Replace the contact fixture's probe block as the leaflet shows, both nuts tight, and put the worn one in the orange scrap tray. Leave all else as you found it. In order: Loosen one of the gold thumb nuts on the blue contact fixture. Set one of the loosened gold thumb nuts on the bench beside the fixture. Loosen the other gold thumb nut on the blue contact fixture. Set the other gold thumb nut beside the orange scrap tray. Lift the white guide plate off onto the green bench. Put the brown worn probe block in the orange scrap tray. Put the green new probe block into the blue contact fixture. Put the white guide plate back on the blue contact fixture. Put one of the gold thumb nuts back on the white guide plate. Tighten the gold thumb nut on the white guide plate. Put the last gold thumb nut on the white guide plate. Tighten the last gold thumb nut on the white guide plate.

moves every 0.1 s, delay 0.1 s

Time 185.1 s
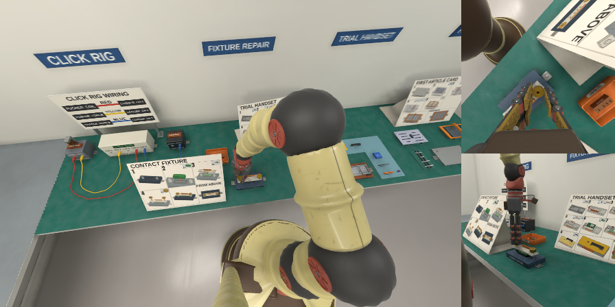C560 R513716337500600500423500564025e531553291

R501498499500556499500
R501498499500556500500
R502498499500557500500
R502498499500557500500
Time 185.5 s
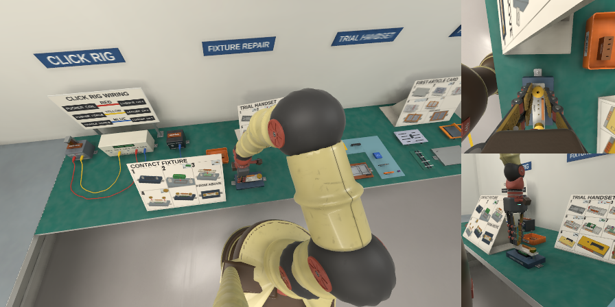C560 R513716337500600500493500600025e531553291

R502498499500556499500
R502498499500556499500
R502498499500556500500
R502498498500556500500
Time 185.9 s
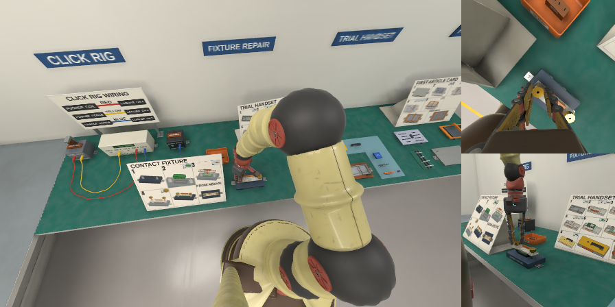C560 R514716337500600500569500573025e531553291

R501498498500556499500
R501498498500557499500
R501498498500557500500
R501498498500556500500
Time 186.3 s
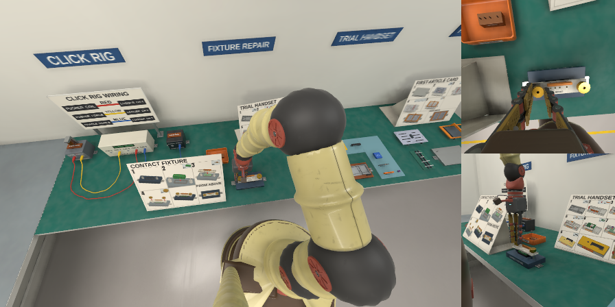C560 R513716337500600500600500500025e531553291

R501498498500556500500
R501498498500554500511
R501498498500539500500
R501498498500522500500
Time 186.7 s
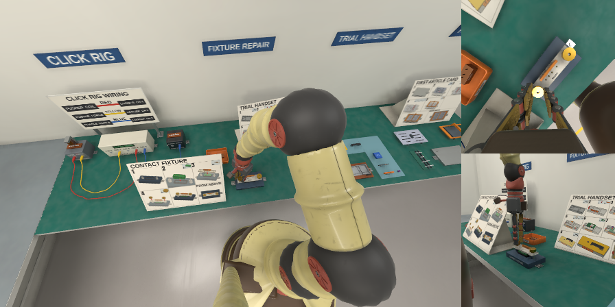C560 R514716337500600500575501434025e531553291

R501498498500510500500
hold
hold
hold
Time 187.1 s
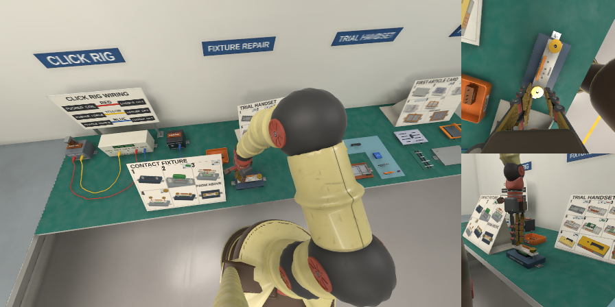C560 R514716336500600500552500415033e531553291

hold
hold
hold
R500498499500479500500
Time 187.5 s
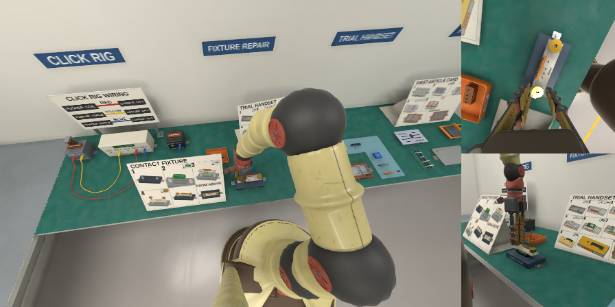C560 R514716336500600500552500415036e531553291

R500498499500457500500
R501498500500448500500
R501499500500448500500
R501499499500448500500
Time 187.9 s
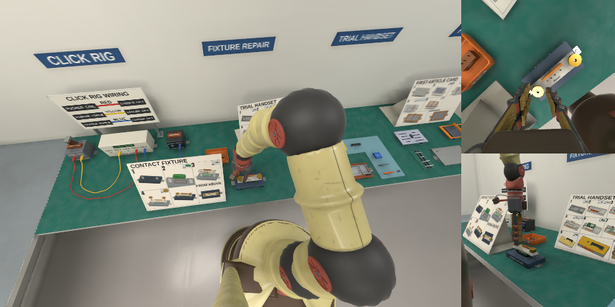C560 R513716337500600500590500457036e531553291

R501499499500447500500
R501498499500447501500
R501498499500448501500
R501498499500448500500
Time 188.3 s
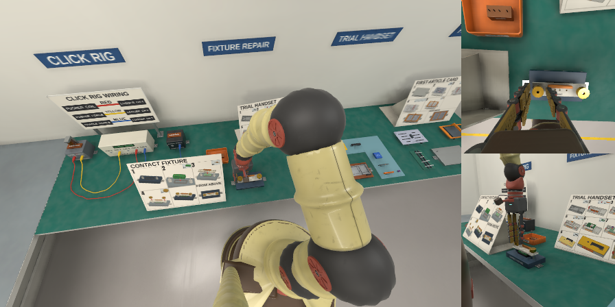C560 R513716337500600500595500532036e531553291

R501499499500447500500
R500499499500447500500
R500498499500448500500
R500498499500448500500
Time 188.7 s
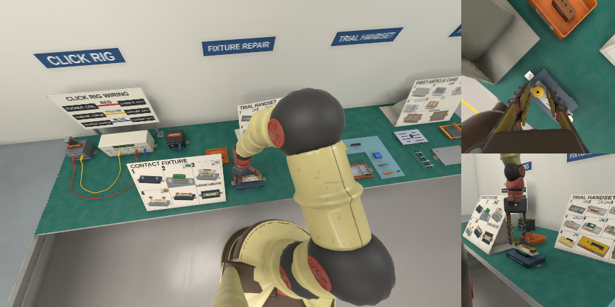C560 R513716337500600500546500589036e531553291

R501498499500448501500
R501499499500448501500
R501498499500447500500
R500498499500447500500
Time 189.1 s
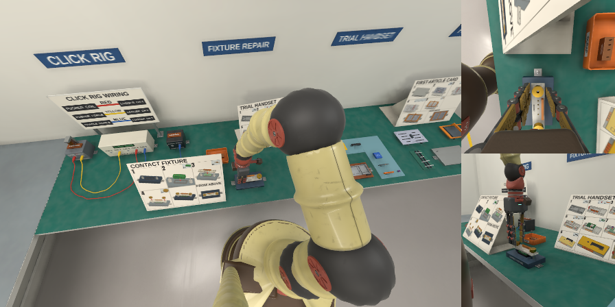C560 R513716337500600500482500598036e531553291

R500498499500448501500
R501499499500448501500
R501499498500448501482
R500498498500447500500
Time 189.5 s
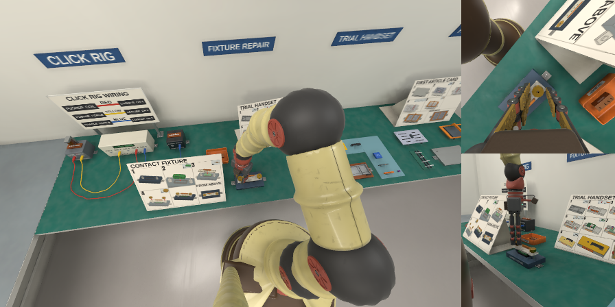C560 R513716337500600500414500550036e531553291

R500498499501451500500
R501498499500469500500
R501499499500488501500
R500498499
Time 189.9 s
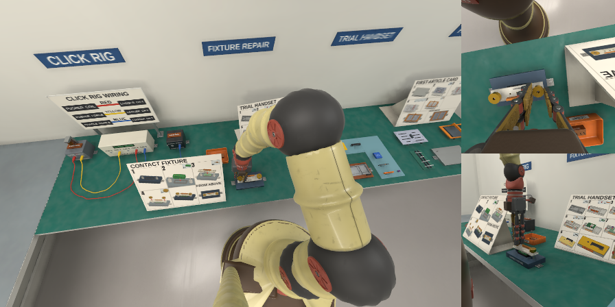C560 R513716337501600500400501498027e531553291

hold
hold
hold
R501498498500523500504
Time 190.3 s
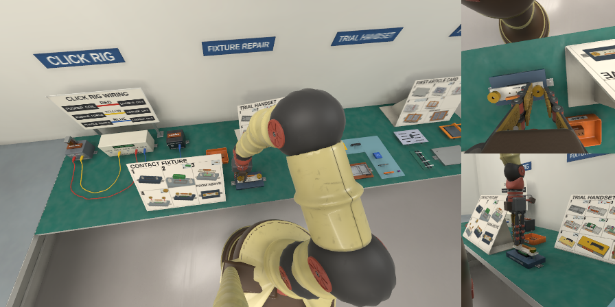C560 R513716337500600500400500496025e531553291

R501498498500546500500
R501498499500557499500
R500498499500558499500
R500498499500558500500
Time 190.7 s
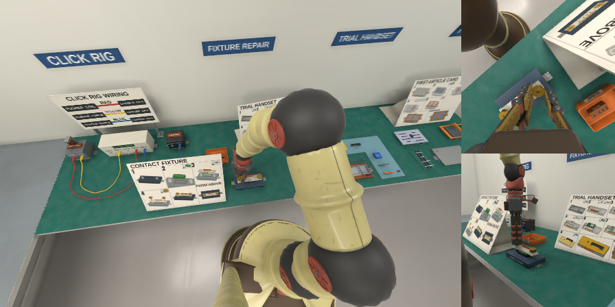C560 R513716337500600500416500555025e531553291

R500498499500557500500
R500498499500557500500
R500498499500557500500
R500498499500557500500
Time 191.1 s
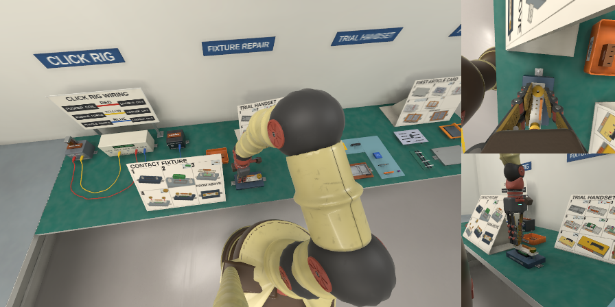C560 R513716337500600500483500599025e531553291

R500498499500557500500
R501498499500557500500
R501498499500558500500
R501498499500558500500
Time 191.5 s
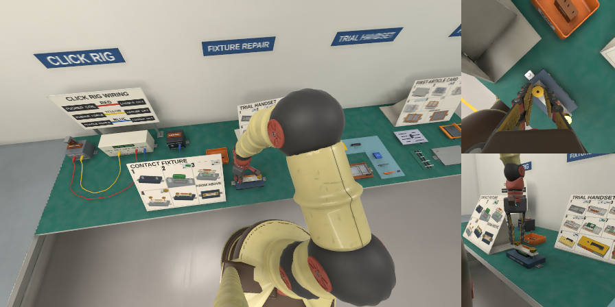C560 R513716337500600500561500580025e531553291

R501498499501557500500
R501498499501556500500
R501498499501556500500
R501498499500556500500
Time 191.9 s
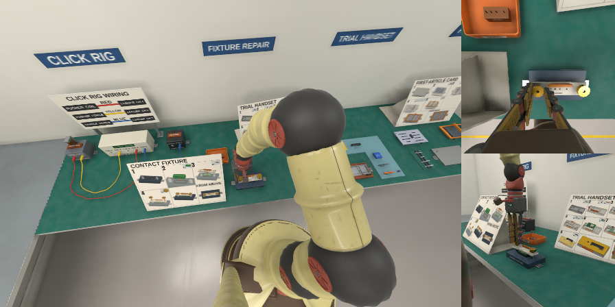C560 R514716337500600500600500509025e531553291

R501498499500557500500
R501498499500557499500
R501498499500554499511
R501498499500539499500
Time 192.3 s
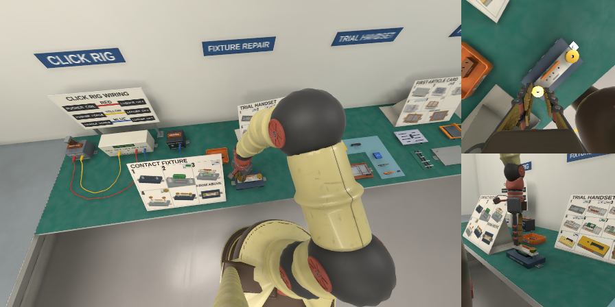C560 R513716337500600500574500433025e531553291

R501498499500522500500
R501498499500509500500
R501499499
hold
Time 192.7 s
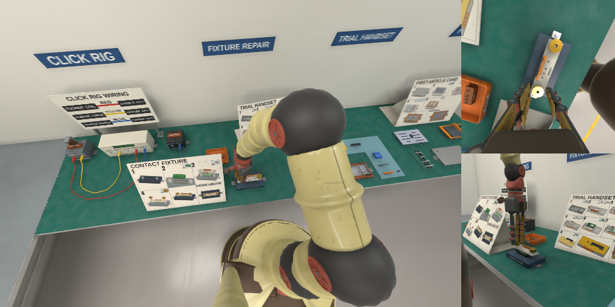C560 R513716337500600500551500414036e531553291

hold
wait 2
R501498499500479500500
R501498499500457500500
R501498499501447500500
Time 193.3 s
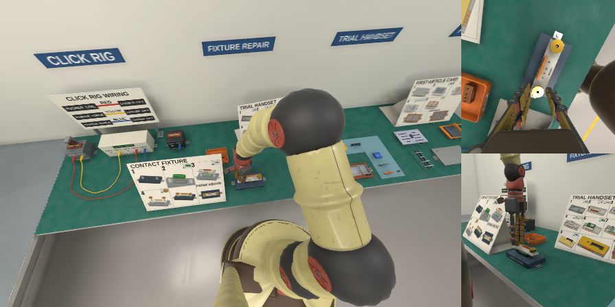C560 R513716337500600500561500420036e531553291

R501498499500446500500
R501499499500446500500
R501499499500447501500
R501499499500447501500
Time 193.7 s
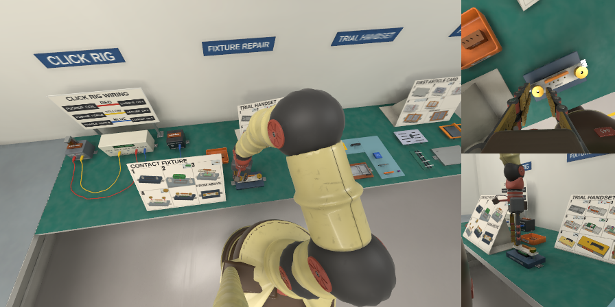C560 R513716337501600500599499486036e531553291

R501498499500446500500
R501498499500446500500
R500498499500446500500
R500498500500446500500
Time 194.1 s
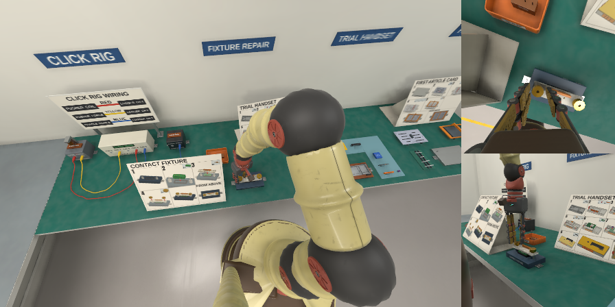C560 R513716337500600500580500560036e531553291

R500498500500447500500
R501499499500447501500
R501499499500446501500
R501498499500446500500
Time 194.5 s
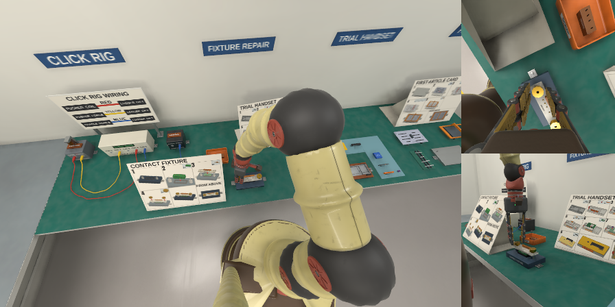C560 R513716337500600500525500597036e531553291

R500498499500446500500
R500498498500447500500
R501499498500447501500
R501498499500446501500
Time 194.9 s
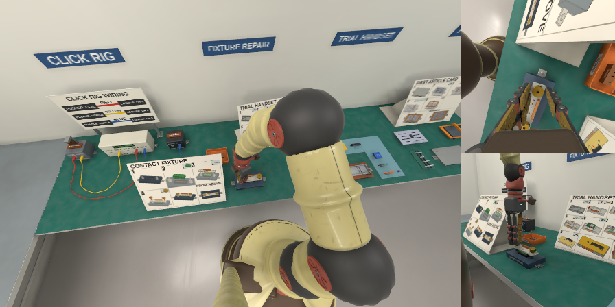C560 R513716337500600500441500581036e531553291

R501498499500446500482
R500498499500446500500
R500499498500450500500
R501499499500468501500
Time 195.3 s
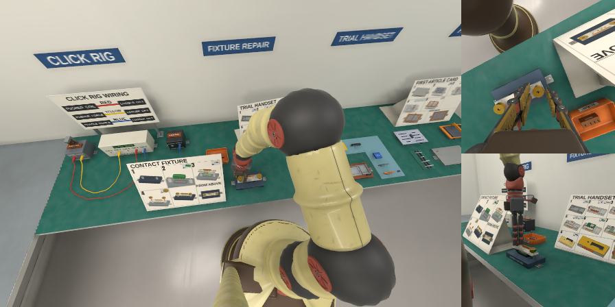C560 R513716337500600500401500516036e531553291

hold
R501498499
hold
hold
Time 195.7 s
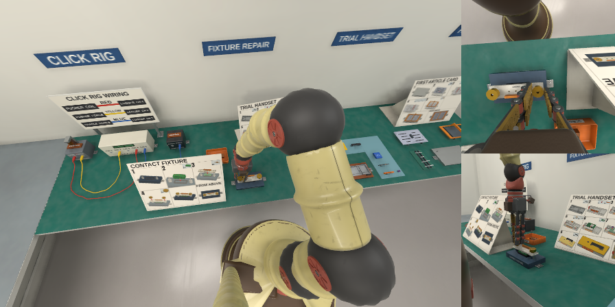C560 R513716337500600500401500488026e531553291

hold
R501498499500521500500
R501498499500542499500
R501498499500552499500
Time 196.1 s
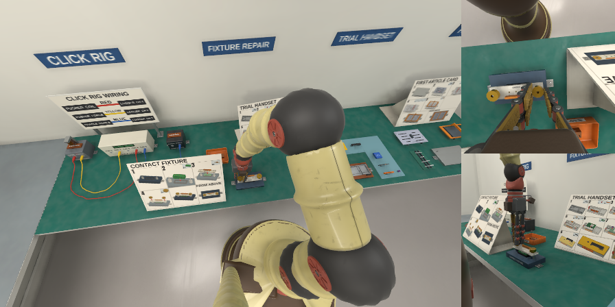C560 R513716337500600500400500498025e531553291

R501498499500552499500
R501498499500552499500
R501498499500552499500
R501498499500553499500
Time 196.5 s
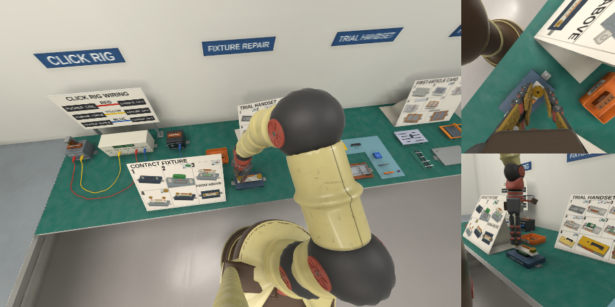C560 R513716337500600500426500567025e531553291

R501498499500553500500
R501498499500552500500
R501498499500552500500
R501498499500553500500
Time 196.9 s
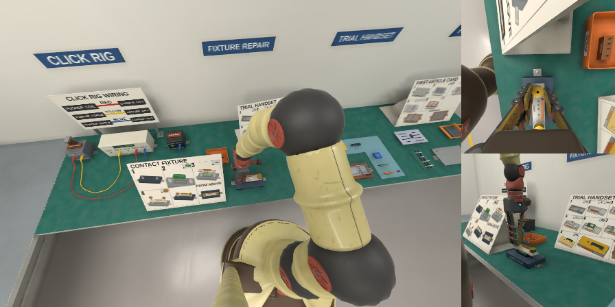C560 R513716337500600500493500600025e531553291

R501498499500553500500
R501498498500553500500
R501498498500552500500
R501498498500552500500
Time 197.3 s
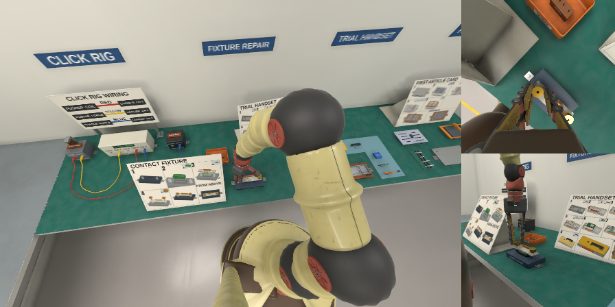C560 R513716337500600500564500577025e531553291

R501498498500553500500
R501498498500553499500
R501498498500552499500
R501498498500552500500
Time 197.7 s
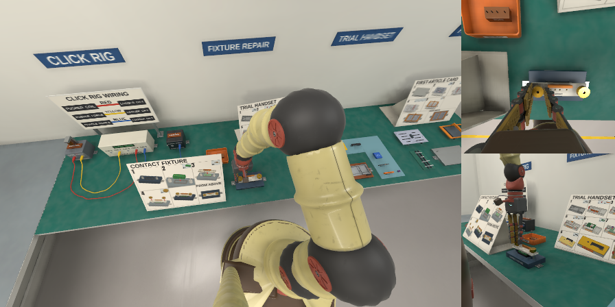C560 R513716337500600500598500520025e531553291

R501498498500553500500
R501498498500553500500
R500498498500550500511
R500498498500537500500
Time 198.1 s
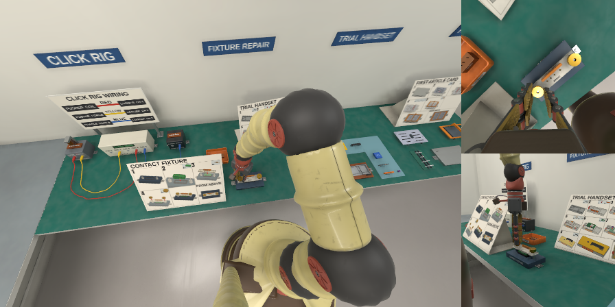C560 R514716337500600500585500447025e531553291

R500498499500522500500
R501498499500509500500
R501498499
R501498499500500500500
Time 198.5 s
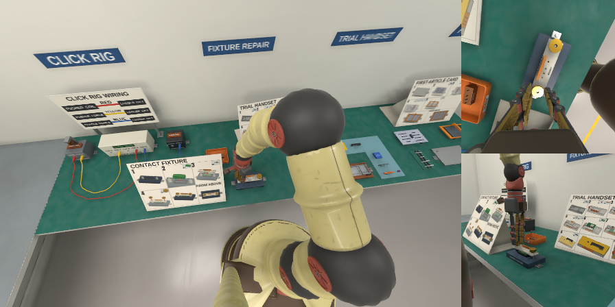C560 R513716337500600500552500414033e531553291

hold
hold
hold
R501498499500479500500
R501498499500458500500
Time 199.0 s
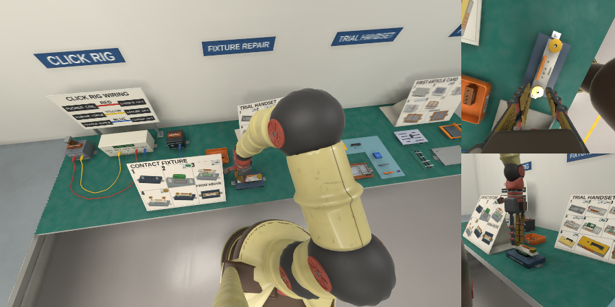C560 R513716337500600500552500414036e531553291

R501498499500448500500
R501499499500447501500
R501499499500447501500
R501499499500448500500
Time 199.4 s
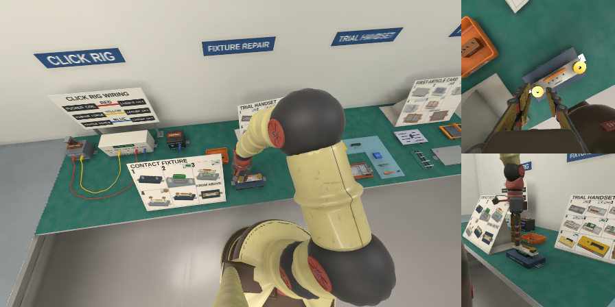C560 R513716337500600500594500465036e531553291

R500498500500448500500
R500498500500447500500
R501498499500447501500
R501498499500448501500
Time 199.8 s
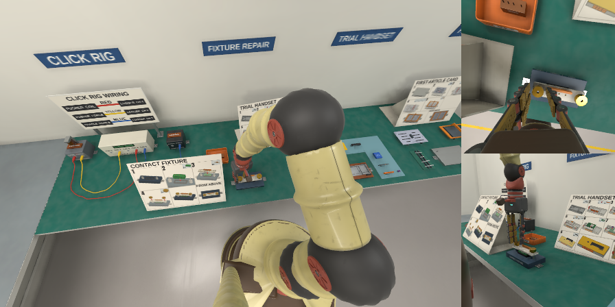C560 R513716337500600500587500549036e531553291

R501498499500448500500
R500499499500447500482
R500499499500447500500
R501498499500451501500
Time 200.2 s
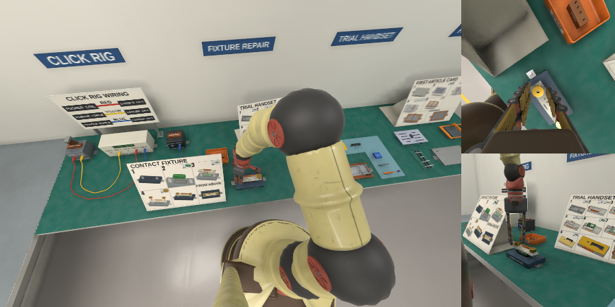C560 R513716337500600500529500596036e531553292

R501498499500469500500
R501498499500488500500
hold
hold
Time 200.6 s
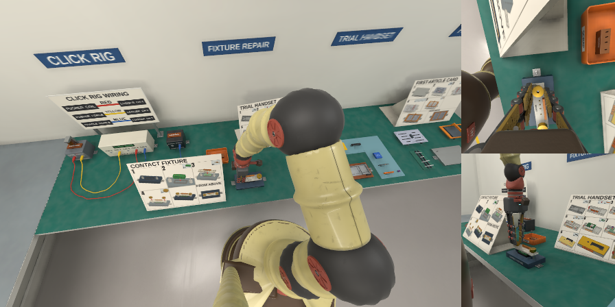C560 R513716337500600500492500600026e531553292

hold
hold
R501499499501521500500
R501499499501542500500
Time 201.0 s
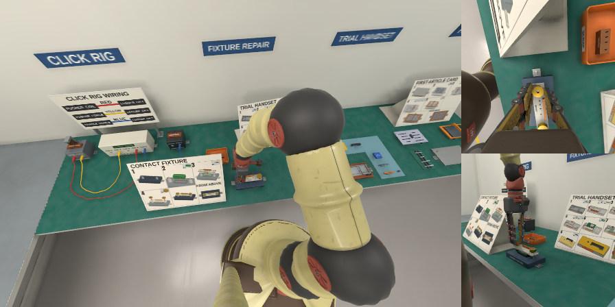C560 R513716337500600500495500600025e531553292

R501499499500552500500
R501499499500552500500
R501499499500552500500
R501499499500552500500
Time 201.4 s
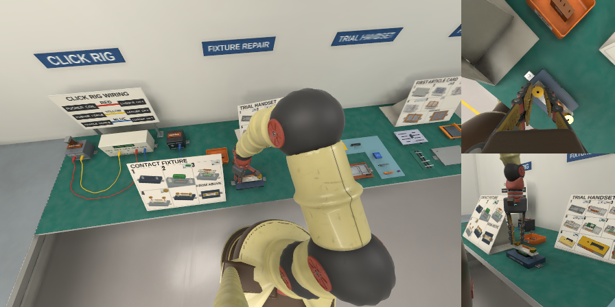C560 R513716337500600500556500583025e531553292

R501499498500552500500
R501499498500549500500
R501499498500536500500
R501499498500522500500
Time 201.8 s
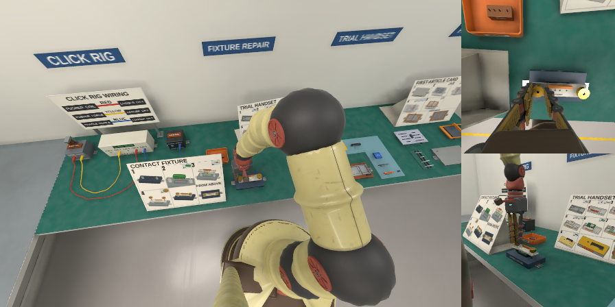C560 R513716337500600500599500517025e531553291

R501498498500510500500
hold
hold
R501498498500507499500
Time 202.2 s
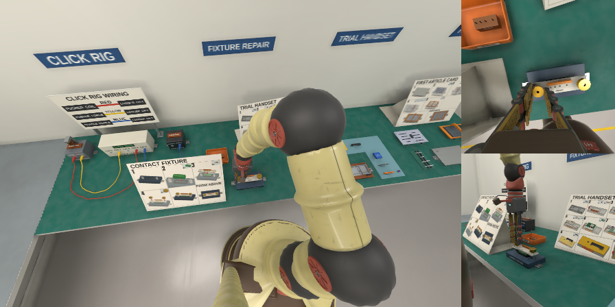C560 R513716337500600500600500503025e531553291

R501498498500515499500
R501498498500519500500
R501498498500520500500
R501498498500520500500
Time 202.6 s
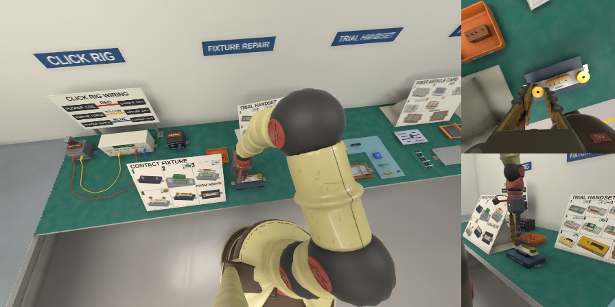C560 R513716337500600500598500482025e531553291

R501498498500520500500
R501498498500520500500
R501498498500519500500
R501498498500513500500
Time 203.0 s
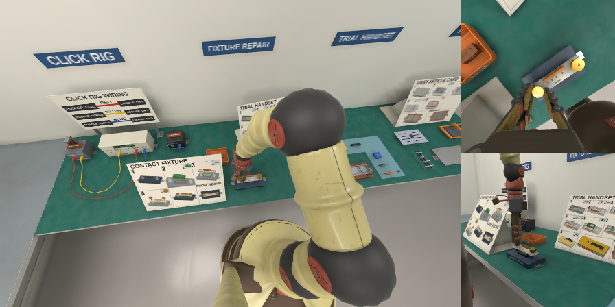C560 R513716336500600501589500455025e531553291

hold
hold
hold
R501499499500507500500
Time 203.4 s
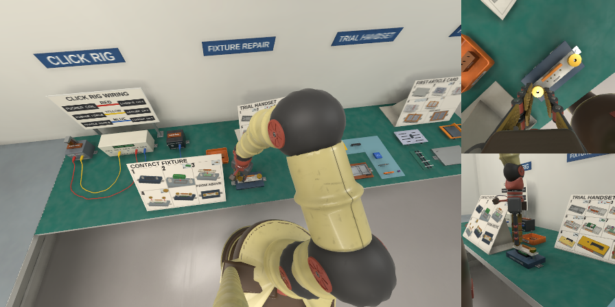C560 R514716336500600501586500448025e531553291

R501499499500514500500
R501498499500518500500
R501498499500518500500
R501498499500518500500
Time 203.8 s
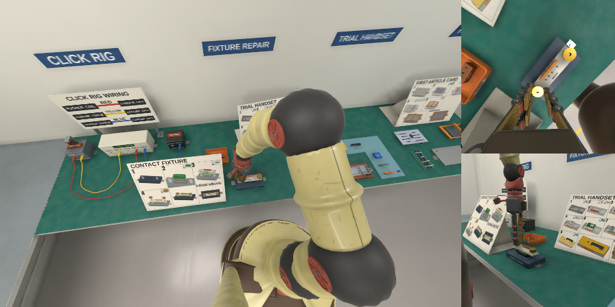C560 R514716337500600500574500433025e531553291

R501498499500517500500
R501498499500511500500
hold
hold
